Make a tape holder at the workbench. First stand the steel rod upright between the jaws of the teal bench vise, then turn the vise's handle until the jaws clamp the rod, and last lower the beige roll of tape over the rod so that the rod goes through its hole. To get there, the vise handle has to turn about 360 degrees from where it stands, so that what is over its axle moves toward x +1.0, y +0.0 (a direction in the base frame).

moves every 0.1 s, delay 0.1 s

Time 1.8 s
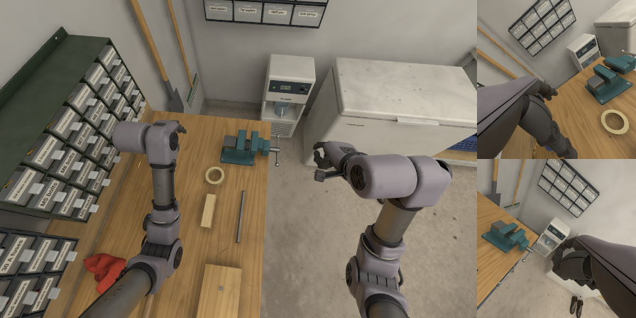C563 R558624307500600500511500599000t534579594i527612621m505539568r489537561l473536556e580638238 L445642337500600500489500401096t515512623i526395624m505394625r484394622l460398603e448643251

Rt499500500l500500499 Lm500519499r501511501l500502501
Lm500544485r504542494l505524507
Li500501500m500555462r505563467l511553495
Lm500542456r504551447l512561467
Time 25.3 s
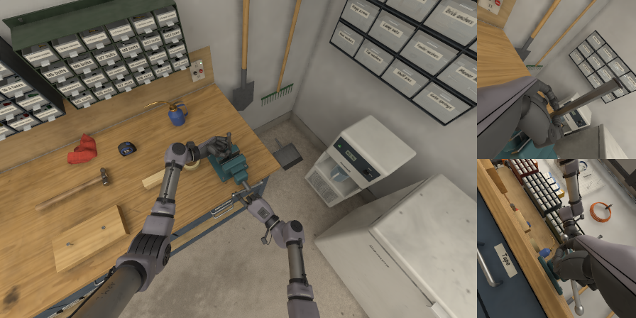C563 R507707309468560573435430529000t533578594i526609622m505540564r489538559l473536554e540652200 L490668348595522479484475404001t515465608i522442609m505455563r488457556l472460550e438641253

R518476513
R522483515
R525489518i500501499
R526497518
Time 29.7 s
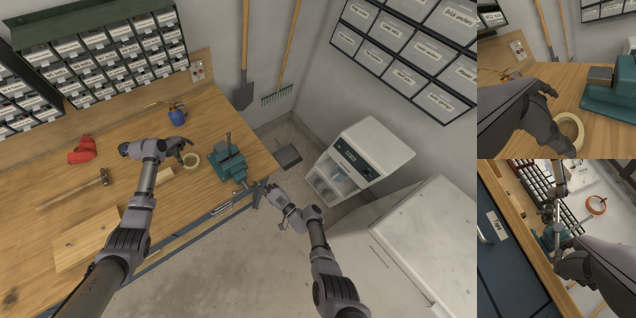C563 R528716324467559574437428529000t533578594i527611621m505540564r489538559l473536554e558646228 L438690357534594493478500402064t515507624i525401626m505456574r489460566l473463559e424638257

Ri499492503
hold
L499501498
Ri499492503
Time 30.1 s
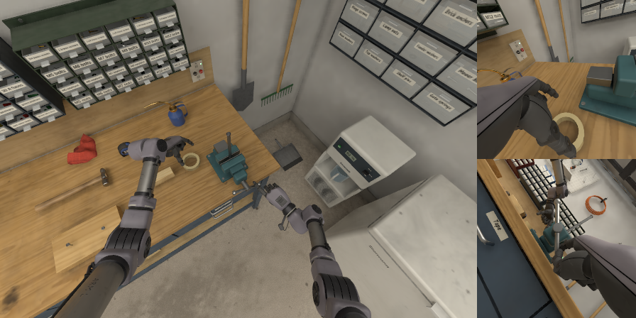C563 R528716324467559574437428529000t533578594i527611621m505540564r489538559l473536554e558646228 L438690357534594493479500402064t515507624i525401626m505456574r489460566l473463559e424638257

hold
Ri499491503
hold
hold
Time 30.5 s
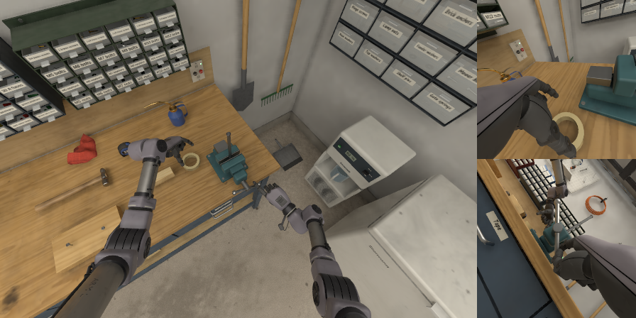C563 R528716324467559574437428529000t533578594i527611621m505540564r489538559l473536554e558646228 L438690356534594493479500402064t515507624i525401626m505456574r489460566l473463559e424638256

Lt500501500i500499500m500500504
Lt500502500i500497500m500497522
Ri499492502 Lt500504499i500495499m500475542
Lt500504499i500496499m500451544
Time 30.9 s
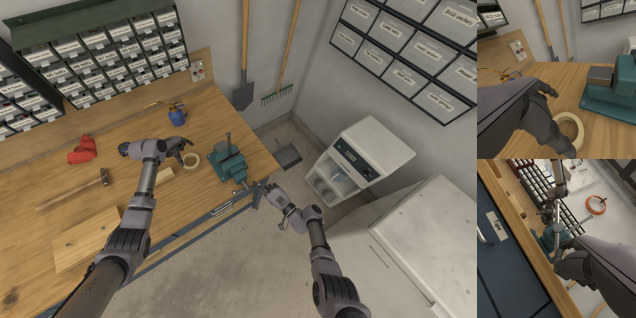C563 R528716324467559574437428529000t533578594i526610621m505540564r489538559l473536554e558646228 L438690356534594493479500402065t515508624i525399626m505457581r489460566l473463559e424638256

Li500497499m500442528
Lm500463509
Ri499492503 Lm500480501
hold
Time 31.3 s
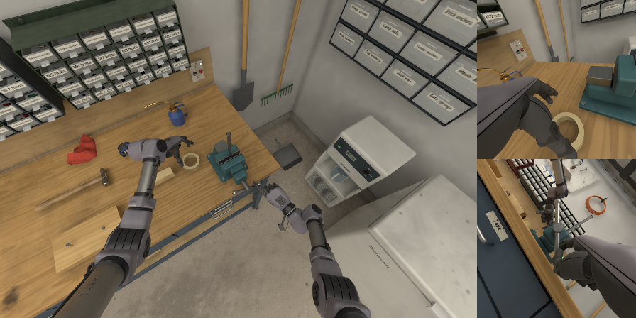C563 R528716324467559574437428529000t533578594i526610621m505540564r489538559l473536554e558646228 L438690356534594493479500402096t515512623i526395624m505400626r489460566l473463559e424638256

Lm500496500
R499503497 L499502499
R501500496 L499508499
R505497493 L500516499
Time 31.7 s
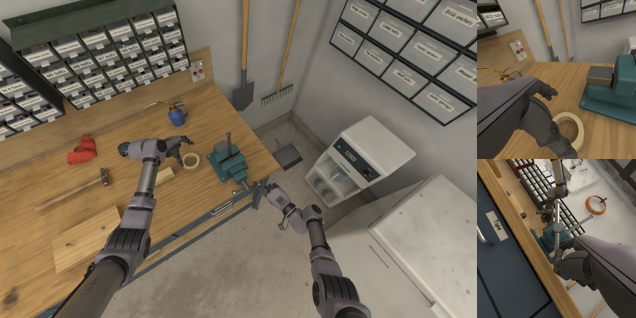C563 R528716324467559574437428529000t533578594i526610621m505540564r489538559l473536554e558646227 L437690356534594493479500402096t515512623i526394624m505394626r489460566l473463559e424638256

R513494485 L502527499
R520493474i500495501 L503535499
R525494464 L502536499
R525494462i501505498 L500530500t500499501i500502501m500502500
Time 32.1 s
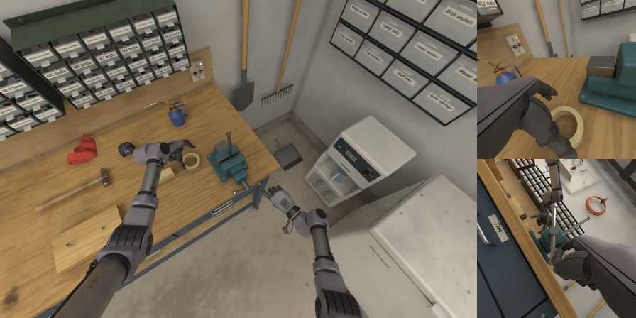C563 R533714318468560574435429529000t533578594i526603624m505540564r489538559l473536554e560649216 L438701356534594492478500402096t515512623i526394624m505394625r489460566l473463559e426637259

R522496466i501507498 L499519501t500496501i500505501m500505500
R516497475i501507498 L500510500t500495501
R509498486 L500505500t500493501i500505500m500505500
Li500505500m500505500
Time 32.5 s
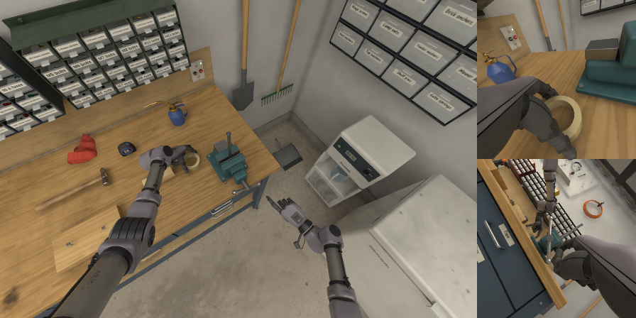C563 R542712304468560574435430529000t533578594i526609622m505540564r489538559l473536554e566650200 L438710356534594492478500402096t515509624i525399625m505398625r489460566l473463559e428634263

Lt500497501i500505500m500505500
Lt500501501i500500501m500505500
L500500500m500505500
Li500499500m500505500
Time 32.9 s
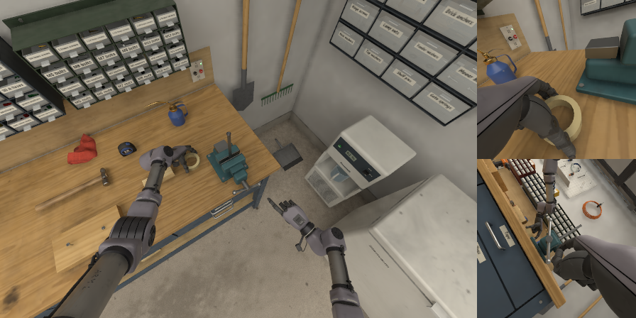C563 R543712303468559574435429529000t533578594i526610621m505540564r489538559l473536554e567650199 L438710356534594493479500402089t515507624i525401625m505403625r489460566l473463559e428634263

Lt500501500i500499500m500505500
Lm500505500
Lt500495501i500502500m500501500
Lt500485503i500507501m500504500r500500498l500500498
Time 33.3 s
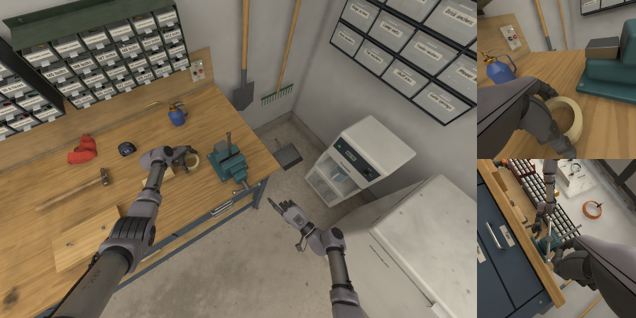C563 R543712303468559574435429529000t533578594i526610621m505540564r489538559l473536554e567650199 L438710356534594493479500402090t515509624i525399626m505408625r489460566l473463559e428634263

Lt501478503i499510501m500508499r500500497
Li500508502m500511499l500500497
L500500501t501482502i500508501m500513499r500500497
Li499509501r500500497l500500498
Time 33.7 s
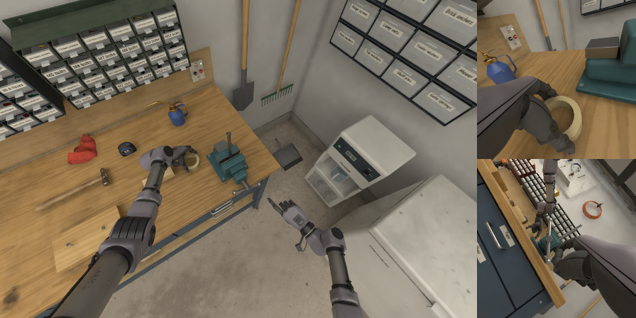C563 R543712303468559574435429529000t533578594i526610621m505540564r489538559l473536554e567650199 L438710356534594493479500402082t515502626i525404626m505407625r489460563l473463557e428634263

Lt500484502m500514499l500500498
Lr500500497l500500498
hold
Lt501482502i500506501m500512499r500499497l500499498
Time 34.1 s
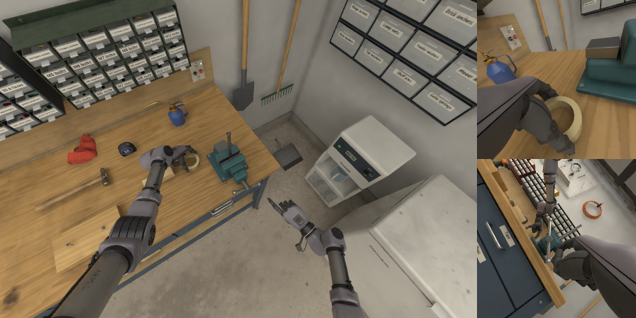C563 R543712303468559574435429529000t533578594i526610621m505540564r489538559l473536554e567650199 L438710357534594493479500402082t514503625i525405626m505408626r489460559l473463554e428633264

L500497500
L500494500
L500485500500501500500i500507501r500499499l500499499
L501474500500502500500
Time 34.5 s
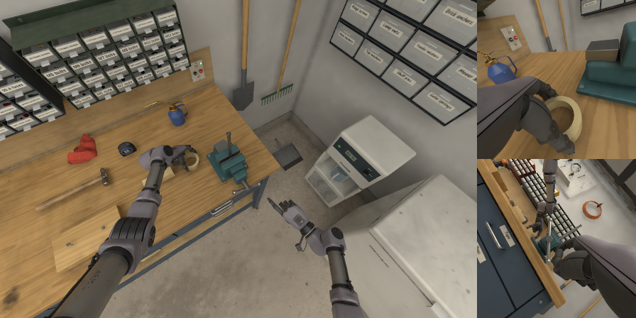C563 R543712303468559574435429529000t533578594i526610621m505540564r489538559l473536554e567650199 L438708357534594492478500402081t515503625i525405626m505408626r488459557l473462553e428634263

L503462500500503500500
L506454500500505500500r500499499l500499499
L509452499500506500500
L512450499500506500500
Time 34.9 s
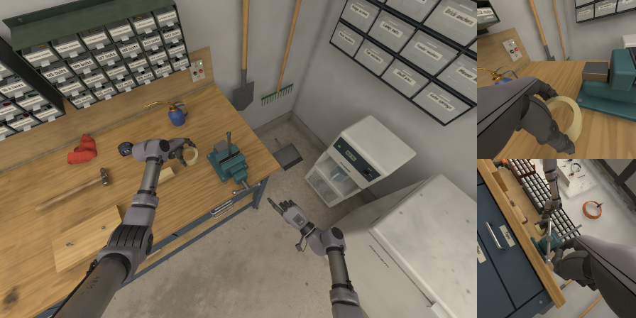C563 R543712303468559574435429529000t533578594i526610621m505540564r489538559l473536554e567650199 L440691357533594491473500404081t515503625i525405626m505408626r488458556l472460551e426637258

L514450498500506499500
L515451499499507499500
L515450499499507500500
L515450499500507500500
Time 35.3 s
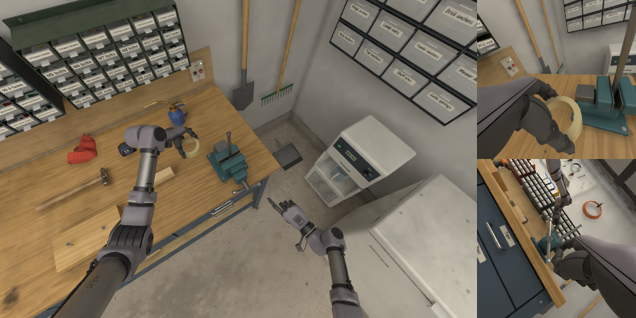C563 R543712303468559574435429529000t533578594i526610621m505540564r489538559l473536554e567650200 L446670356532594488464500407081t515503625i525405626m505408626r488457556l472460551e426637259

L515450499500506499500
L516451499499506499500
L519452499499507500500
L522454498500507500500
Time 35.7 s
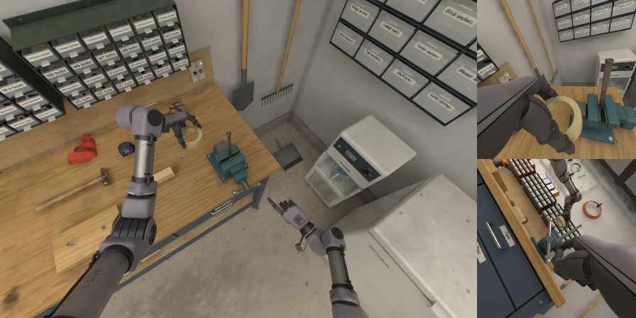C563 R543712303468559574435429529000t533578594i526610621m505540564r489538559l473536554e567650199 L452649355531594485456500410081t515503625i525405626m505408626r488457556l472460551e429633264

L524457497500506500500
L527462497500506500500
L532472496500505499500
L538484495499504499500
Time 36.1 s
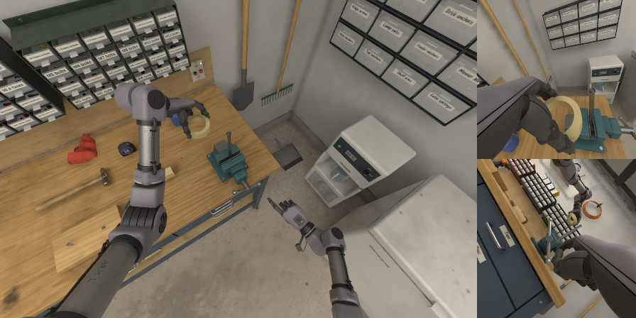C563 R543712303468559574435429529000t533578594i526610621m505540564r489538559l473536554e567650199 L463632353529594483448500414081t515503625i525405626m505408626r488457556l472460551e436628271

L541494494499504500500
L543498494500504500500
L538500495500503500500
L526501497500502500500
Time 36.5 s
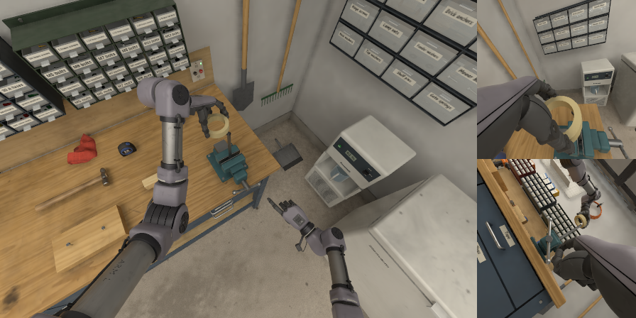C563 R543712303468559574435429529000t533578594i526610621m505540564r489538559l473536554e567650199 L480629351529594481444500417081t515503625i525405626m505408626r488457556l472460551e451626272

L515501499
hold
L501500500
hold
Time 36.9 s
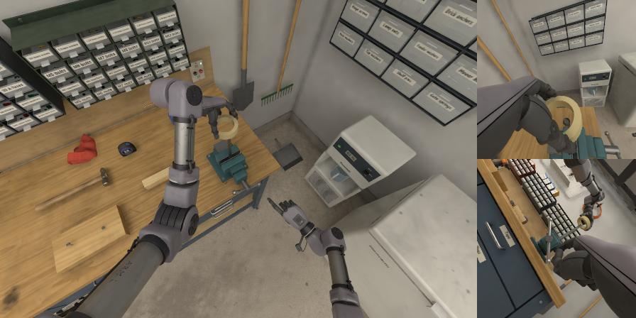C563 R543712303468559574435429529000t533578594i526610621m505540564r489538559l473536554e567650199 L486630350528594480443500418081t515503625i525405626m505408626r488457556l472460551e458625271

Lt501484502i500508501
L500503500
L500509500
L500518500
L500527500
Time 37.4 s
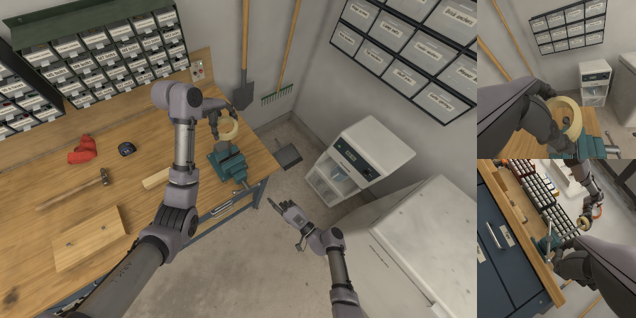C563 R543712303468559574435429529000t533578594i526610621m505540564r489538559l473536554e567650199 L486632350528594481443500418081t515503625i525405626m505408626r488457556l472460551e458625270

L499537500
L499546500
L500552499
L500552499
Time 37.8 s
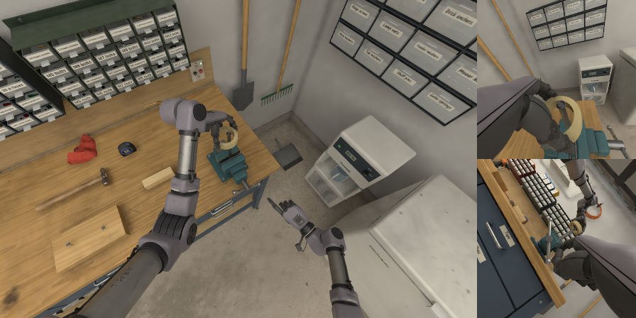C563 R543712303468559574435429529000t533578594i526610621m505540564r489538559l473536554e567650199 L486649350528594480443500418081t515503625i525405626m505408626r488457556l472460551e456630266

L500551500
L500550500
L500542500
L500530500
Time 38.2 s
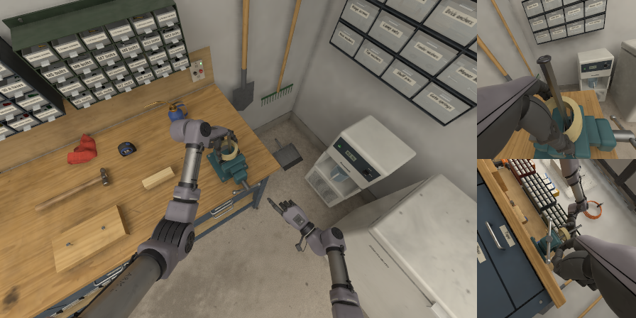C563 R543712303468559574435429529000t533578594i526610621m505540564r489538559l473536554e567650199 L486671350528594480443500418081t515503625i525405626m505408626r488457556l472460551e455634261

L500520501
L500511500
L500505500
L499501500
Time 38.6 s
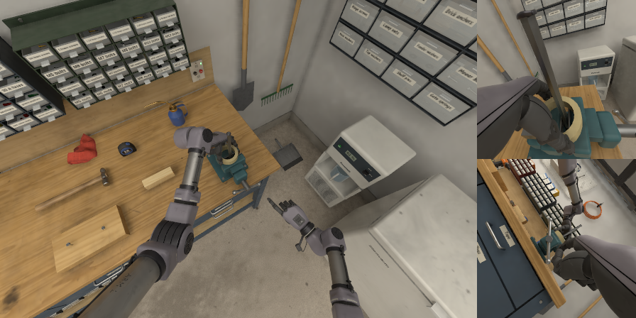C563 R543712303468559574435429529000t533578594i526610621m505540564r489538559l473536554e567650199 L486679350528594480443500418081t515503625i525405626m505408626r488457556l472460551e454635260

hold
Lt500484502i500507501
hold
Lt500492501i500504501m500506500
Lt501500500i500501500m500501500
L500499500t500501500i500499500m500499500
L500498500
L500497500t500499500i500499500m500499500
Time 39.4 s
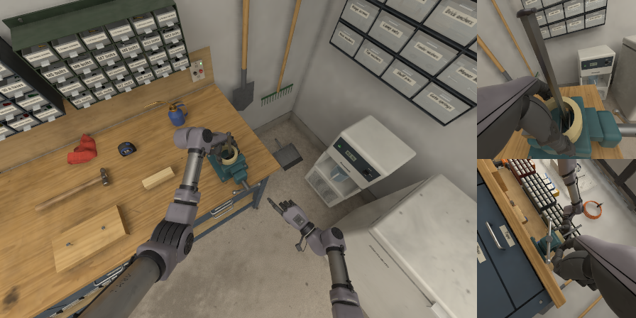C563 R543712303468559574435429529000t533578594i526610621m505540564r489538559l473536554e567650199 L486679350528594481443500418085t515506625i525404626m505407626r488457556l472460551e454635260

L500495501t500499500i500499500m500499500
L498491502t500503499i500495500m500495500r500500501
L495485504t500506499i501493499m500489500r500502505l500501504
L490478507i501494499m500489500r500501505l501502505
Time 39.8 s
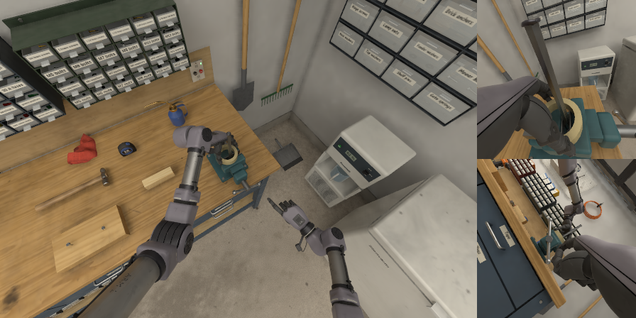C563 R543712303468559574435429529000t533578594i526610621m505540564r489538559l473536554e567650199 L485677350528594481443500418087t515506625i525401626m505405626r488457556l472460551e454635261

L485472510t500503499i500497499r500501505l501502506
L479469508t500501500r500501505l500501504
L474472500t500501500i500498500r500501505l500500503
L470477486l500500502
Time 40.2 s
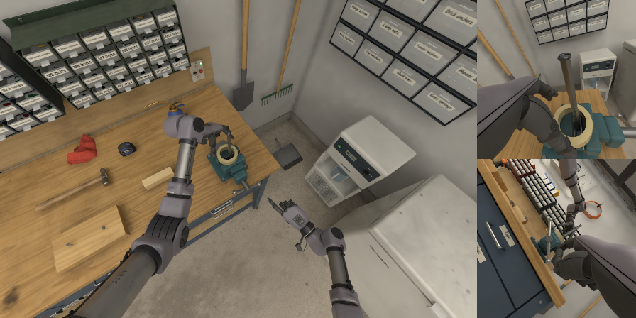C563 R543712303468559574435429529000t533578594i526610621m505540564r489538559l473536554e567650199 L479666354528594481443500418096t515511623i526397625m505394626r489459562l473462557e450633264

L468483472r500500502
L468487465
L469489463
L474490467
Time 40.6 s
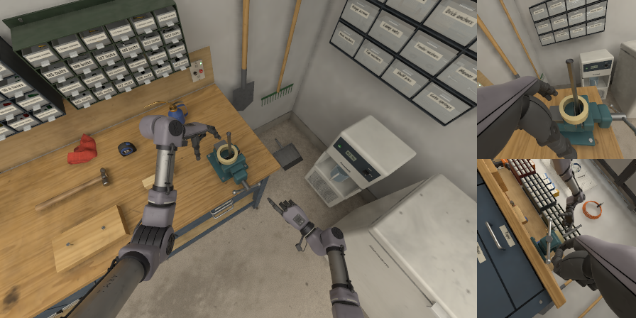C563 R543712303468559574435429529000t533578594i526610621m505540564r489538559l473536554e567650199 L466657344528594481443501418096t515512623i526395624m505394626r489460566l473462559e439638258

L482493477
L490496487
L496499495
hold
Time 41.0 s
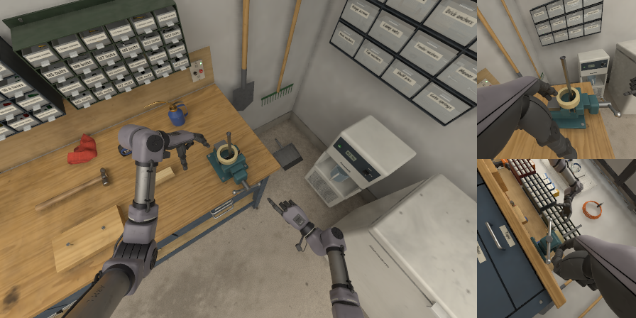C563 R543712303468559574435429529000t533578594i526610621m505540564r489538559l473536554e567650200 L458654334528594481443501418096t515512623i526395624m505394626r489460566l473462559e428642250

hold
hold
hold
hold
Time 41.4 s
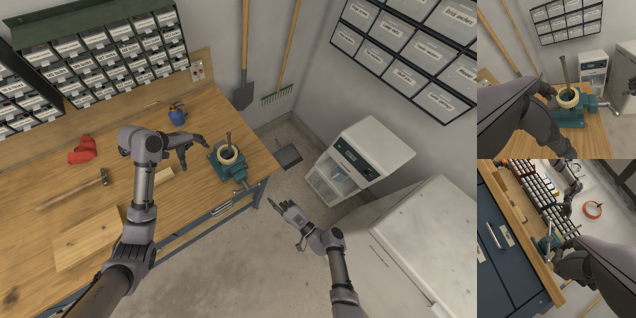C563 R543712303468559574435429529000t533578594i526610621m505540564r489538559l473536554e567650199 L457654333528594481443500418096t515512623i526395624m505394626r489460566l473462559e428642250

hold
hold
hold
hold
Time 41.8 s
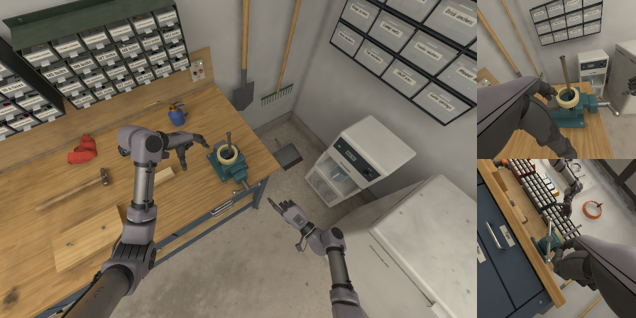C563 R543712303468559574435429529000t533578594i526610621m505540564r489538559l473536554e567650199 L457654333528594481443500418096t515512623i526395624m505394626r489460566l473462559e428642250

done
